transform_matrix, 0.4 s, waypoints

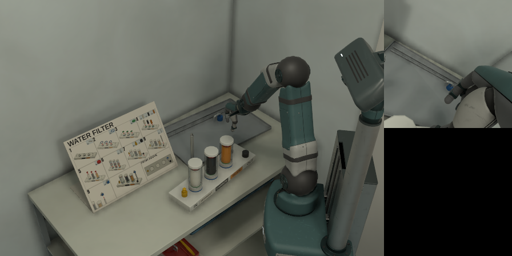R 315 -425 201, 7 -7 -100, 45 -89 9, 26, tips 15 19 125, 15 76 126, 6 43 75. Base. Camera 204 1141 1378, 14 -78 -61, -99 -16 -1
matrix: 0.891 0.449 0.071 0.315 0.453 -0.889 -0.066 -0.425 0.034 0.091 -0.995 0.201; gripper: 0.026; thumb: 0.015 0.019 0.125; index: 0.015 0.076 0.126; middle: 0.006 0.043 0.075
base: 0.000 0.000 0.000

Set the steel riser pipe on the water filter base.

matrix: 0.790 0.613 0.026 0.411 0.613 -0.790 -0.014 -0.410 0.012 0.027 -1.000 0.225; gripper: 0.017; thumb: 0.015 0.026 0.123; index: 0.015 0.066 0.124; middle: 0.006 0.043 0.073
